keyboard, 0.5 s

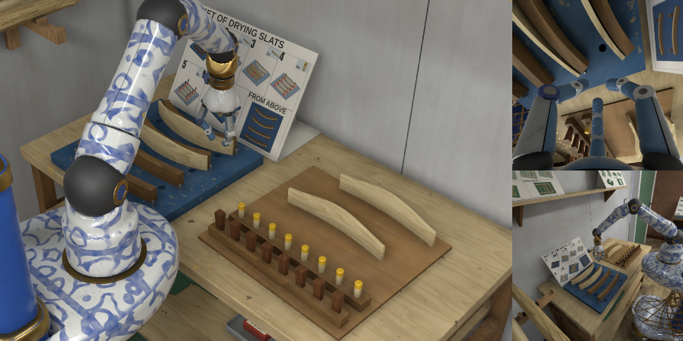R -67 1115 1620, -2 100 1, 100 2 -9, 30, tips 0 -23 147, 20 11 146, -20 12 147. Base. Camera 1240, 1 60 80, 100 -2 0

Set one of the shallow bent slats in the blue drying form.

> d60 f1 s23 e20
